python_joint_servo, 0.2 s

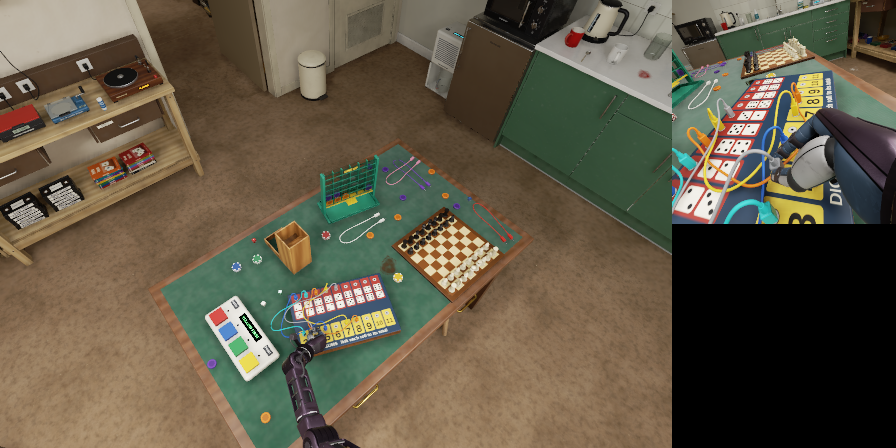R joints 37 4 63 57 -85 -53 143, 423 -571 78, 42 -65 -63, -88 -47 -10, 1, tips 8 28 105, 16 46 106, 5 38 53, -9 36 47, -18 35 42. Torso joints 734. Base. Camera 190 -106 1472, 18 -56 -81, -95 -31 0
arm.servo_j([0.643, 0.070, 1.097, 1.002, -1.477, -0.917, 2.495])
arm.gripper.move(0.001)
arm.move_thumb(0.008, 0.028, 0.105)
arm.move_index(0.016, 0.046, 0.106)
arm.move_middle(0.005, 0.038, 0.053)
arm.move_ring(-0.009, 0.036, 0.047)
arm.move_little(-0.018, 0.035, 0.042)
torso.move(0.734)
base.move(0.000, 0.000, 0.000)

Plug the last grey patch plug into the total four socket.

arm.servo_j([0.644, 0.079, 1.099, 0.996, -1.472, -0.913, 2.491])
arm.gripper.move(0.000)
arm.move_thumb(0.014, 0.046, 0.099)
arm.move_index(0.017, 0.028, 0.099)
